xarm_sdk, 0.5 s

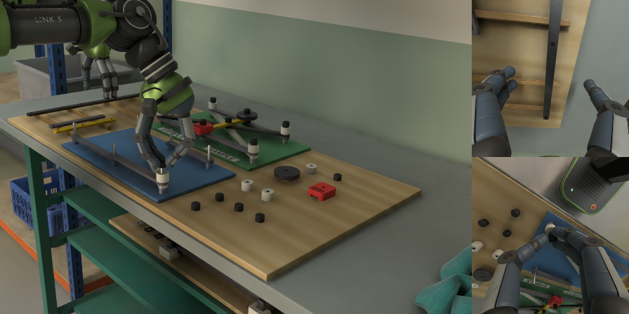R 346 -277 87, -3 5 -100, -60 80 6, 4, tips 0 -11 145, 12 11 146, -12 10 146. L 541 287 64, 0 0 -100, 1 100 0, 107, tips 0 63 146, 12 -61 147, -12 -61 147. Base. Camera -155 -964 429, 65 66 -37, 72 -69 4
right.set_servo_cartesian([346.2, -277.2, 86.7, 176.7, 0.2, -142.8])
right.set_gripper_position(28)
right.move_thumb(0.0, -10.8, 144.6)
right.move_index(11.5, 11.0, 146.0)
right.move_middle(-11.5, 9.8, 145.6)
left.set_servo_cartesian([541.2, 286.6, 64.1, -179.8, 0.0, 179.6])
left.set_gripper_position(724)
left.move_thumb(0.0, 63.3, 146.0)
left.move_index(11.5, -61.4, 146.8)
left.move_middle(-11.5, -61.0, 146.9)
base.move(0.0, 0.0, 0.0)

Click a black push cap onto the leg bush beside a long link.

right.set_servo_cartesian([347.1, -277.6, 82.4, 176.7, 0.2, -142.9])
right.set_gripper_position(0)
right.move_thumb(0.0, 0.5, 140.0)
right.move_index(11.5, 0.7, 141.4)
right.move_middle(-11.5, 0.0, 141.5)
left.set_gripper_position(437)
left.move_thumb(0.0, 41.7, 145.6)
left.move_index(11.5, -38.3, 146.4)
left.move_middle(-11.5, -38.1, 146.4)
base.move(0.0, 0.1, 0.0)
